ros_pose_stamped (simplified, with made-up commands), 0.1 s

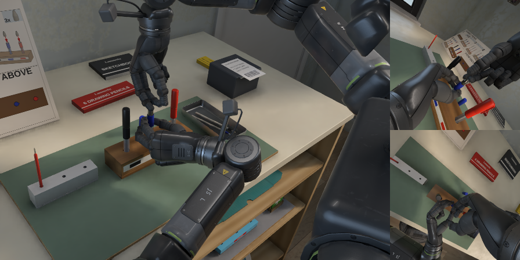R 486 -103 960, -63 17 -76, 73 -21 -65, 20, tips 15 30 124, 22 72 127, 8 59 123, -10 40 66, -22 39 60. L 502 -105 894, 85 -49 -21, -50 -87 0, 8, tips 16 -35 124, 24 -58 126, 6 -58 125, -10 -43 56, -22 -42 51. Base. Camera 136 432 1376, 35 -72 -60, -85 -51 12
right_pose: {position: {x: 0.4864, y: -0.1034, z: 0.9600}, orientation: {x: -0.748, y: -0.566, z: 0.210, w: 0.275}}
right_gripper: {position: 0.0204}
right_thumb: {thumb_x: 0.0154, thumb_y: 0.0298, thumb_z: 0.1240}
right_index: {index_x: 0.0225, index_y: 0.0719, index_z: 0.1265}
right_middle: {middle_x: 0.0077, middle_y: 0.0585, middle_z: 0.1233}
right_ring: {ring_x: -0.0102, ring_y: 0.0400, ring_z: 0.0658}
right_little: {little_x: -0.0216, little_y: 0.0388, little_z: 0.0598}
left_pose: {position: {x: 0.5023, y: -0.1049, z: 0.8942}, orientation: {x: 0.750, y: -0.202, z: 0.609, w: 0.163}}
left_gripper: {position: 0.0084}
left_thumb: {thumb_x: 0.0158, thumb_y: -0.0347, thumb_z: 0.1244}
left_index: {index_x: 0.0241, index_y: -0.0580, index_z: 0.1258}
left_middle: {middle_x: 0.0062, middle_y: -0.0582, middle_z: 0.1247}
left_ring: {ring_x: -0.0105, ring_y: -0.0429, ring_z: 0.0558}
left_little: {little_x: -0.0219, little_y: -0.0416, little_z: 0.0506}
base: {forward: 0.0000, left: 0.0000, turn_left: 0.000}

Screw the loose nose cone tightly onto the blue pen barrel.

right_pose: {position: {x: 0.4889, y: -0.1035, z: 0.9613}, orientation: {x: -0.751, y: -0.564, z: 0.207, w: 0.273}}
right_gripper: {position: 0.0217}
right_thumb: {thumb_x: 0.0154, thumb_y: 0.0291, thumb_z: 0.1241}
right_index: {index_x: 0.0225, index_y: 0.0699, index_z: 0.1265}
right_middle: {middle_x: 0.0077, middle_y: 0.0625, middle_z: 0.1253}
right_ring: {ring_x: -0.0102, ring_y: 0.0399, ring_z: 0.0658}
right_little: {little_x: -0.0214, little_y: 0.0388, little_z: 0.0597}
left_pose: {position: {x: 0.5006, y: -0.1037, z: 0.8924}, orientation: {x: 0.751, y: -0.202, z: 0.608, w: 0.163}}
left_gripper: {position: 0.0000}
left_thumb: {thumb_x: 0.0161, thumb_y: -0.0517, thumb_z: 0.1188}
left_index: {index_x: 0.0218, index_y: -0.0468, index_z: 0.1218}
left_middle: {middle_x: 0.0058, middle_y: -0.0497, middle_z: 0.1211}
left_ring: {ring_x: -0.0107, ring_y: -0.0432, ring_z: 0.0557}
left_little: {little_x: -0.0211, little_y: -0.0408, little_z: 0.0511}
base: {forward: 0.0000, left: -0.0001, turn_left: 0.000}
